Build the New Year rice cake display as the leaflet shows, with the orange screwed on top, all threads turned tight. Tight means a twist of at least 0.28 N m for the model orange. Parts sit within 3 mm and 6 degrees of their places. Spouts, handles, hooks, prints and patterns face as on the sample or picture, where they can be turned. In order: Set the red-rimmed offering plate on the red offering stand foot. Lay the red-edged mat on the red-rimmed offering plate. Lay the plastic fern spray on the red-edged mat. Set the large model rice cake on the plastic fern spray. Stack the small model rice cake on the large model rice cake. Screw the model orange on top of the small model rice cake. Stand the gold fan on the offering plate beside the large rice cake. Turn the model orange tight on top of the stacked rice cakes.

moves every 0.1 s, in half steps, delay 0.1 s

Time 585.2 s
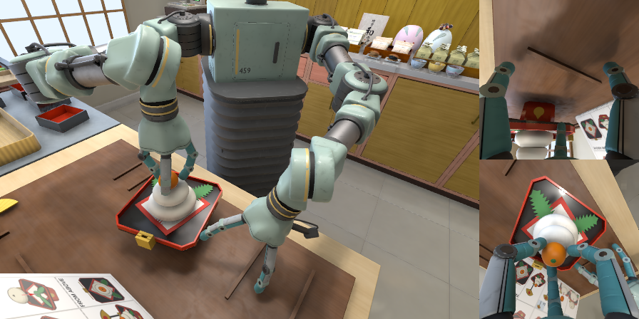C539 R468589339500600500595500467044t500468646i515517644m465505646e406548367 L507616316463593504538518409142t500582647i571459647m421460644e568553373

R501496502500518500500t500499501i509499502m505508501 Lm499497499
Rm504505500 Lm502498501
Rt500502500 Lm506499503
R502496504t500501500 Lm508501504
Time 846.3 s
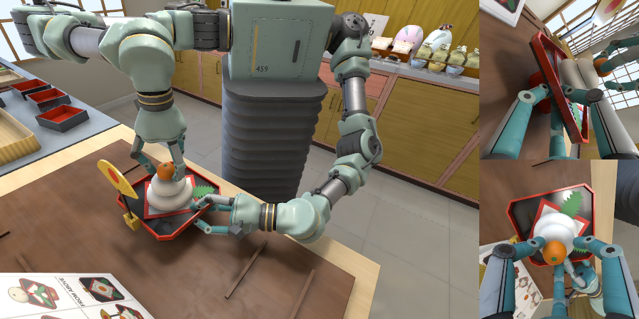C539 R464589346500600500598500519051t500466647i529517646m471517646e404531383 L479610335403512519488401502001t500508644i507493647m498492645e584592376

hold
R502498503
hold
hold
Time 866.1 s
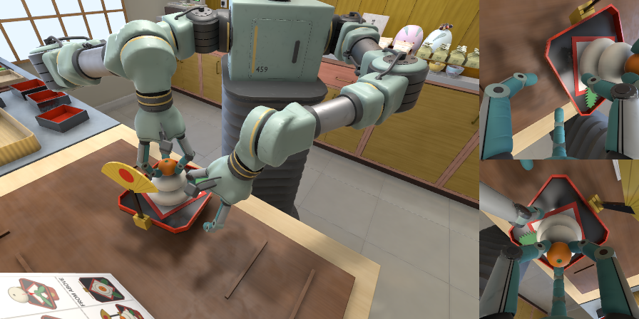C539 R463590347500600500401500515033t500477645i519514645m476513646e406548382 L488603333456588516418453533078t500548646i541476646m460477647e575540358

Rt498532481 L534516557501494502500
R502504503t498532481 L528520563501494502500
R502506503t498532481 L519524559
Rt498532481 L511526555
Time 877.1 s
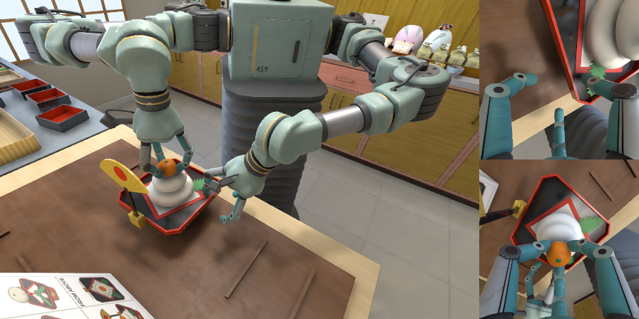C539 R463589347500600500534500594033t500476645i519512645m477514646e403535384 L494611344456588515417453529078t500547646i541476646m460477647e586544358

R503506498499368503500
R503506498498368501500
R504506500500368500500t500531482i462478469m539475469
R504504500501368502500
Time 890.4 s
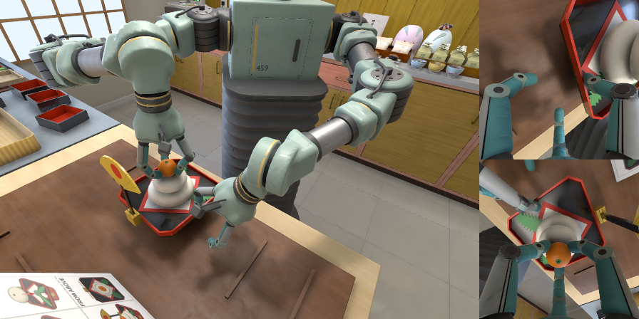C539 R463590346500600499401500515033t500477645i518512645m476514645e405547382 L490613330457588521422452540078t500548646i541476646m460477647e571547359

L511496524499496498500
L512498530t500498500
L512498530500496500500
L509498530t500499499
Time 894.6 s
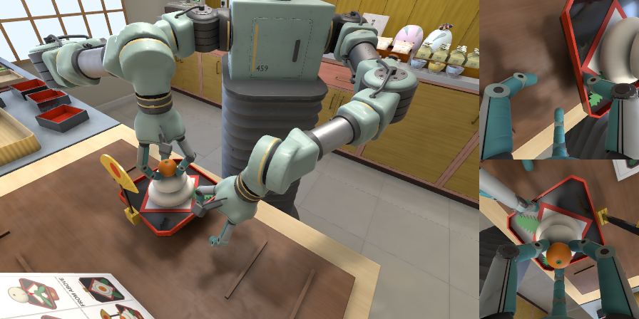C539 R464590347500600500401500515038t500474645i521514646m475515645e405547382 L491613331458588521421453539078t500547646i541476646m460477647e573546359

R503486505t500494501i508504501m496502501 L503484508
Ri507503501 L503480505
Rt500497502i504501501 L502474503t500501500
Rt500498501 L503472501t500502500
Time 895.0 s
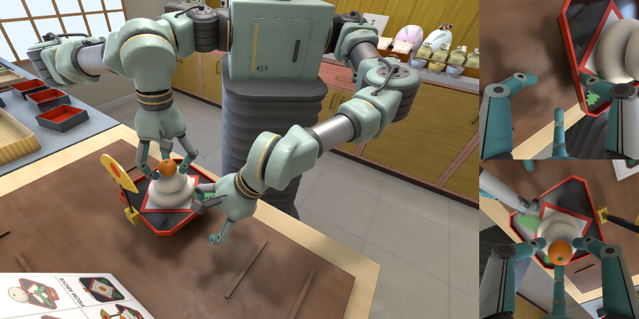C539 R464589347500600500401500515050t500468646i528518646m471517646e405546382 L491611332458588521421453539077t500545646i541476646m460477647e573545359

L504472500
L507474500
L507478500
L507482500
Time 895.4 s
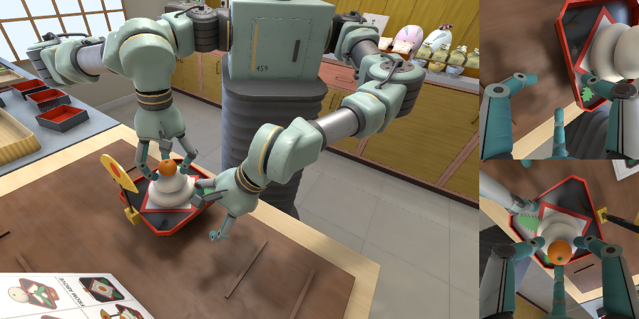C539 R464589347500600500401500515053t500466647i530518647m470517646e405546382 L491607331458588520421453539078t500547646i541476646m460477647e574543358

hold
hold
hold
hold
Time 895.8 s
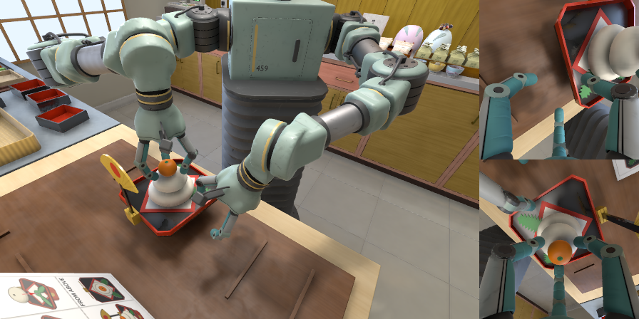C539 R464589347500600500401500515053t500466647i530518647m470517646e405546382 L492605331458588521421453539078t500547646i541476646m460477647e574541358

hold
hold
L503496505
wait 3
R502498503500492500500 L504500502502498506500t500496500i496502500m504502500
R501498502500486500500 L508500502502496511500t500488500i490506500m510506500
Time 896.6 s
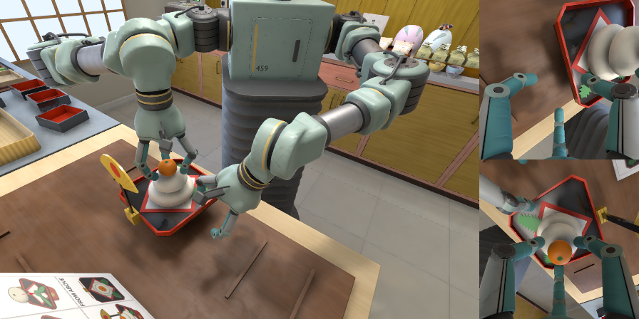C539 R464589347500600500401500515053t500466647i530518647m470517646e405546382 L492605331458588521421453539078t500547646i541476646m460477647e575541358

R501498502500476500500 L512504500504492521500i490506500m510506500
R503496501500470500500 L513506499506490527500t500489500i490506500m511506500
R504496502498466501500 L515510497508488538500t500496500i494503499m506503499
R502496503498466501500 L515510497510486546500t500485496i481511493m520511493
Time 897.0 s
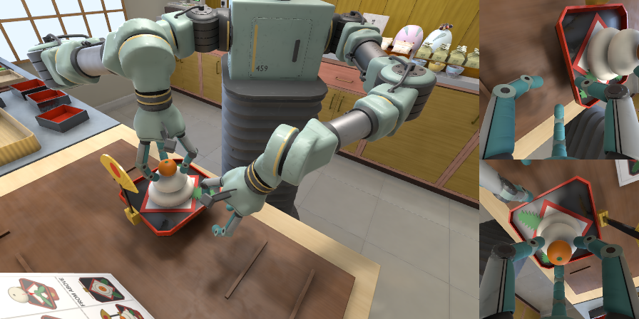C539 R464589347500600500400500505053t500466647i530518647m470517646e405547382 L493606331450584521424446536055t500535646i531482647m469482647e580545358

R501496502498472501500 L515512497512484549500t500498500i497502499m504502499
R501496502500478500500 L513514499514484551500t500487496i484509494m516510493
L512514500516484551500t500505502i507496503m492496503
L509514503516486551500
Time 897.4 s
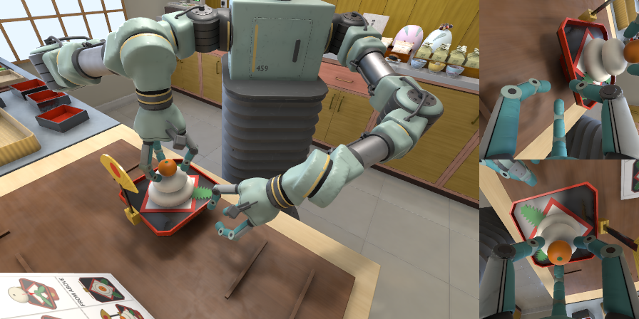C539 R464589347500600499401500488053t500466647i530518647m470517646e406548382 L494608330429567521438426526031t500526645i520488643m481489644e592559361

L504514507516488551500
L499514510516488551500i504498502
L494514513518490550500
L490514514517492549500
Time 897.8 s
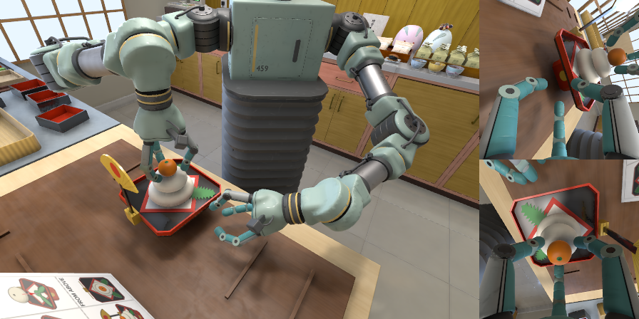C539 R464589347500600500401500485053t500466647i530518647m470517646e406548382 L494610330411542520460409514044t500530646i526485646m474485646e597575367

L485512514514494541500
L481508512512494533500
L479504511507496522500
L474500512
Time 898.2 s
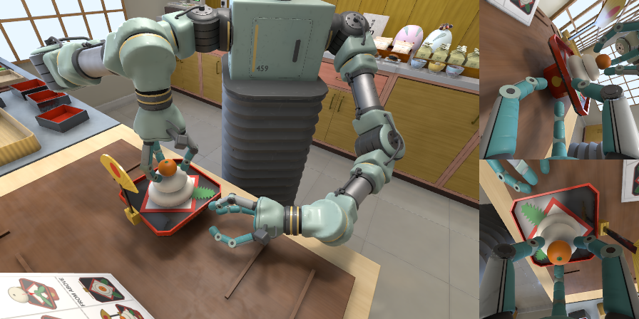C539 R464589347500600500401500485053t500466647i530518647m470517646e406548382 L492611332403518519483402505045t500531646i526485647m474485646e594588374

R502498503 L472498511502500506500
L472498508
L472498508
L472496508
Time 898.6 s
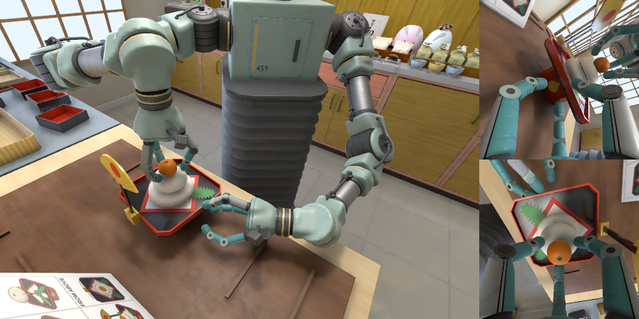C539 R464589347500600500401500485053t500466647i530518647m470517646e406548382 L487612333402512518488401503045t500531646i526485647m474485646e590591375

L472496508
L472496508
L473496510
L477498508
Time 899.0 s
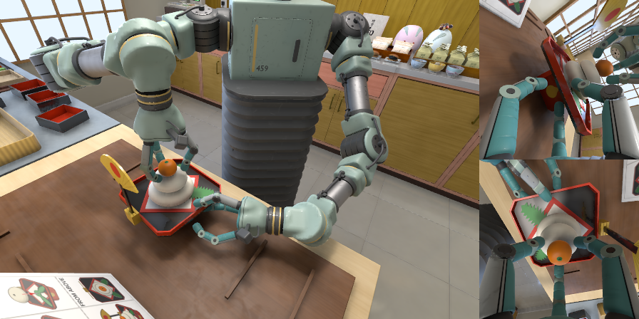C539 R464589347500600500401500485053t500466647i530518647m470517646e406548382 L482612334402512518489401503045t500531646i526485647m474485646e586591375

L483498506
hold
L499496503
hold
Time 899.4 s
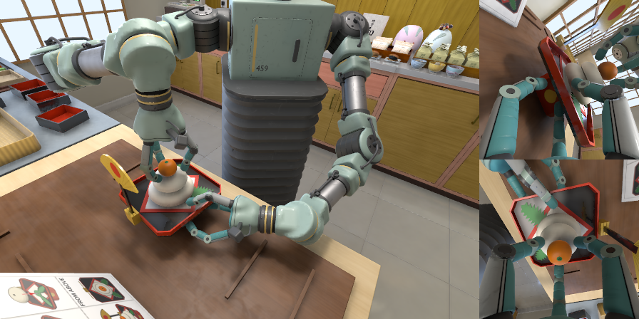C539 R464589347500600500401500485053t500466647i530518647m470517646e406548382 L479612335402512518488401503045t500531646i526485647m474485646e583591375

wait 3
Lt500496500i496502500m503502500
Li495503500m504502500
Lt500496500
Lt500496500i495503500m504502500
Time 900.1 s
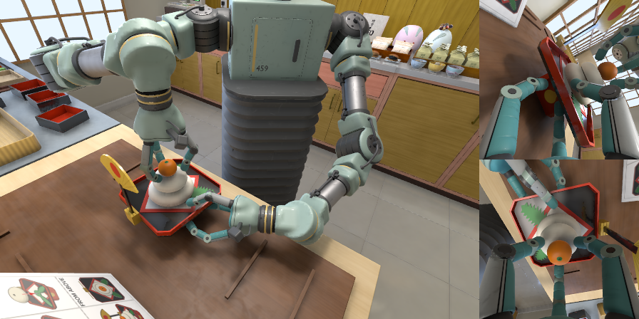C539 R464589347500600500401500485053t500466647i530518647m470517646e406548382 L479612335402512518488401503040t500528646i524486647m476486646e583591375

Lt500496500i495503500m504502500
Lt500496500i495503500m504502500
Lt500496500i495503499m504502500
Lt500496500i495503499m504502500
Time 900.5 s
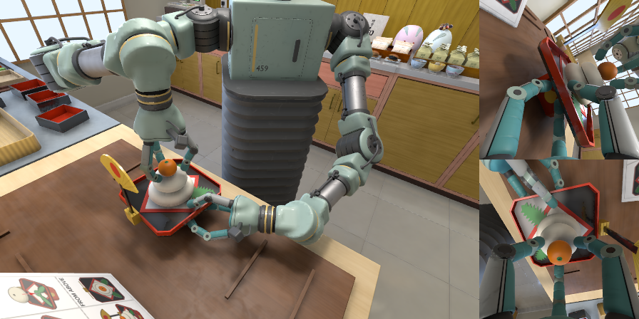C539 R464589347500600500401500485053t500466647i530518647m470517646e406548382 L479612335402512518488401503029t500523646i518489647m480488646e583591375

Lt500496500i495503500m504502500
Lt500496500m504502500
Lt500496500i496502500m504502500
Lt500496500i496503500m504502500
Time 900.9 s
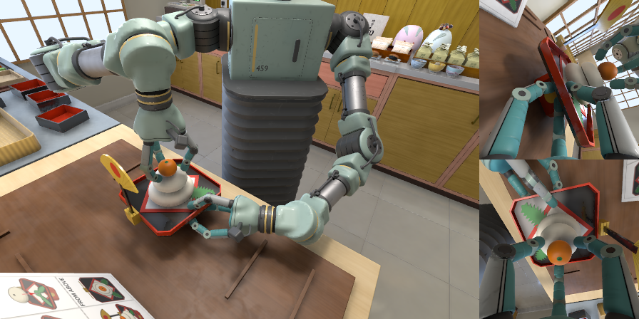C539 R464589347500600500401500485053t500466647i530518647m470517646e406548382 L479612335402512518488401503018t500518646i513493647m484491646e583591375

Lt500496500i496503500m504503500
Lt500501500i496503500m504503500
Li495503500m504503500
Li495503500m504502500
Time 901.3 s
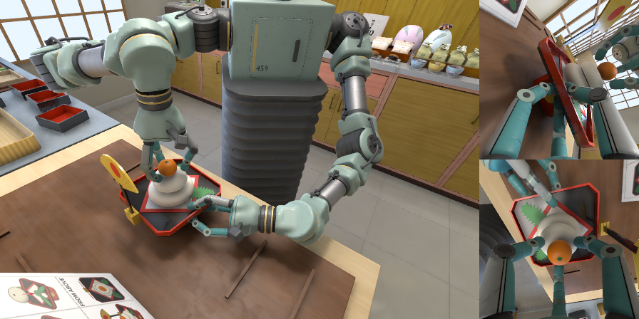C539 R464589347500600500401500485053t500466647i530518647m470517646e406548382 L479611335402512518488401503010t500516647i509495647m489493647e583591375

Li495503499m504502500
Li497502499m505502500
Lm505503500
L500494504t500492497i489507493m510505494
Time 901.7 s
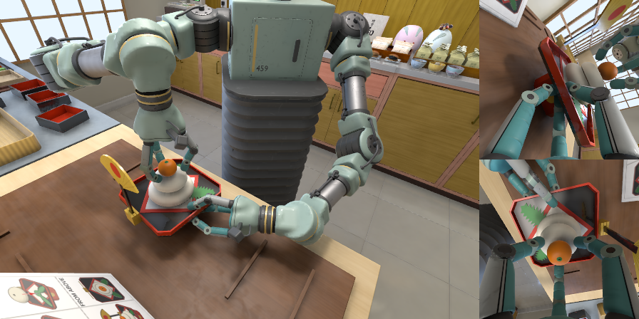C539 R464589347500600500401500485053t500466647i530518647m470517646e406548382 L479612335402512518488401503006t500517647i506496648m492496647e583591375

Lt500482491i476514482m522512483
Lt500473484i465520467m532518469
Lt500472481i463521462m534519465
hold
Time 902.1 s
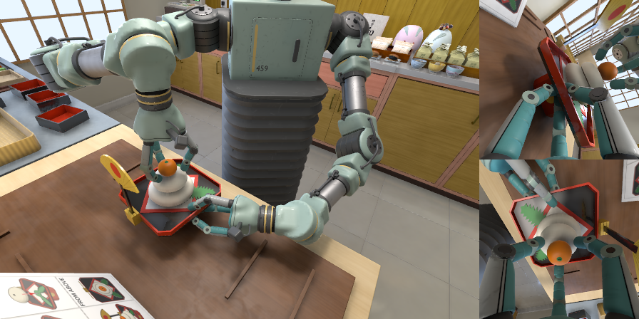C539 R464589347500600500401500485053t500466647i530518647m470517646e406548382 L479612335402512518488401503001t500514645i505497647m495497646e584591375

Lt500473482
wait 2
L501494502
hold
L499492503
hold
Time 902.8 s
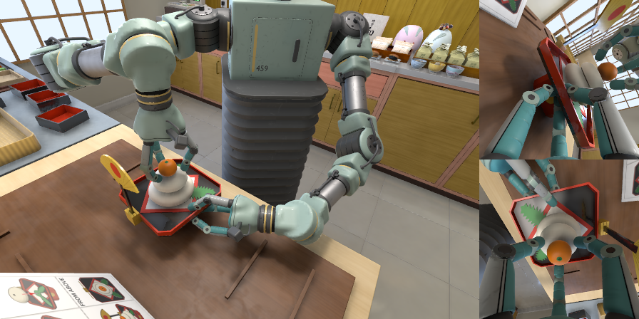C539 R464589347500600500401500485053t500466647i530518647m470517646e406548382 L479611335402512518488401503000t500513645i504497647m495497646e583591375

hold
hold
hold
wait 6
Rt500505500i496497500m504498500
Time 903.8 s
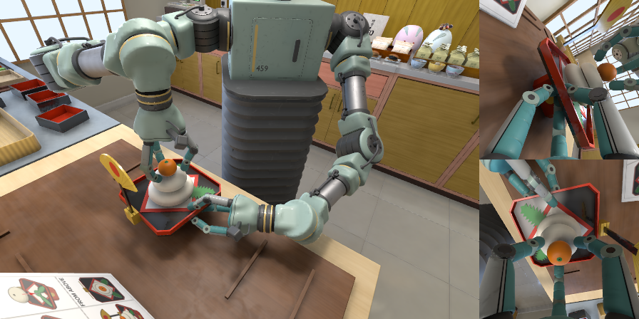C539 R464589347500600500401500485053t500466647i530518647m470517646e406548382 L478611335402512518488401503000t500513645i504497647m495497646e583591375

R501496502
Rt500505500i496497500
Rt500505500i495497500m504498500
Rt500505500i495498500m503498500
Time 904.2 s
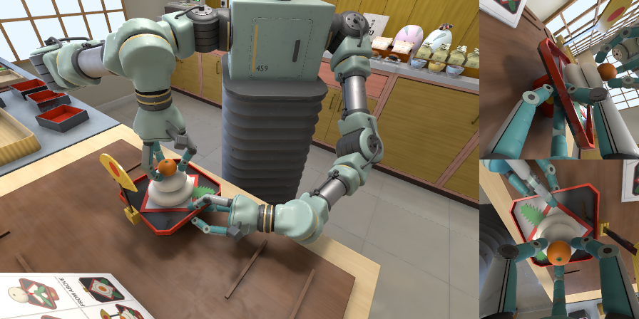C539 R463589347500600500401500485043t500471647i526515647m474515646e406548382 L478611335402512518488401503000t500513645i504497647m495497646e583591375

Rt500505500i495498500m503498500
Rt500501500i495497500m499500500
Rt500506498i492495497m508495498
Rt500520491i476486486m524486487
Rt500526486i469482479m532482480
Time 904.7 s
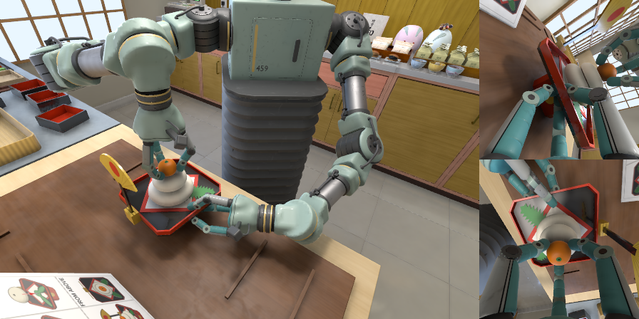C539 R463589347500600500401500485036t500475647i521512647m476514646e406548382 L478611335402512518488401503000t500513645i504497647m495497646e583591375

Ri470483480m531483481
Rm530483482
Rt500524488
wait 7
R502492503
hold
hold
Rt500525487i469482478m532481479
Rt500523488i471483480m530482481
Rt500525487i469482478m532481479
Rt500528485i466480475m535480476
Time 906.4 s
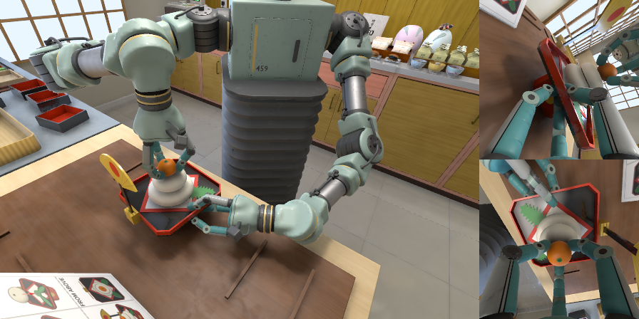C539 R463589347500600500401500485033t500477646i520512646m477513646e406548382 L478611335402512518488401503000t500513645i504497647m495497646e584591375

R501496502500512500500t500529484i465480473m536479474
R501500502500532500500t500523488i471483480m530483481
R501500502500566500500i471483481m530483482
R499500503500600500500
R499500503500624500500i470484481
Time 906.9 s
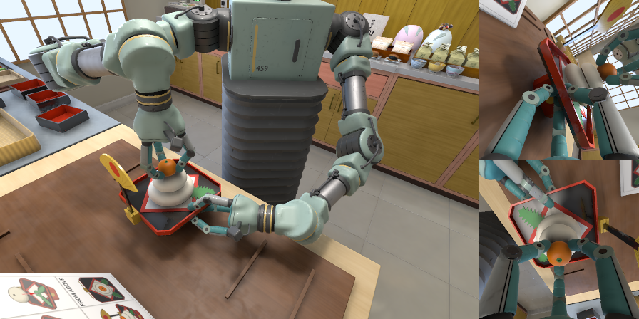C539 R464589347500600500400500499033t500476646i521512646m477514646e405547382 L479611335402512518488401503000t500513645i504497647m495497646e584591375

R499500503500638500500t500525487i468483479m531481480
R499500503500642500500
R498500504500644500500t500528485i465481475m535479476
R499500506500644500500t500531482i462479471m538478472
